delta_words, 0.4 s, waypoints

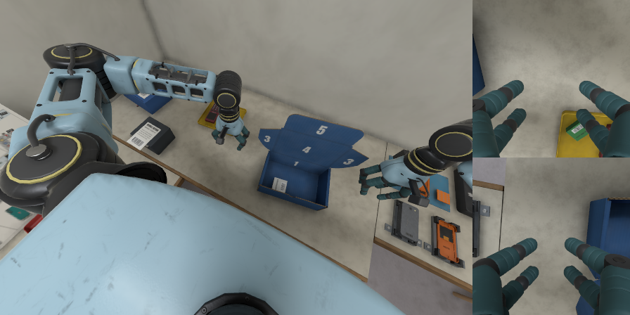R 400 454 129, -3 99 -12, -95 0 31, 29, tips 19 -23 131, 19 22 131, -19 23 131, -19 -23 131. L -20 488 318, 0 100 0, -94 0 34, 60, tips 19 38 131, 19 -38 131, -19 -38 131, -19 38 131. Base. Head 29 63. Camera 600, 0 89 45, 100 0 0

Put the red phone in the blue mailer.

R right 0 open 1t500500500i500500500m500500500r500500500 L left 60 down 7 away 153 cw 1 open 4t500502500i500498500m500499500r500502500 B500500500
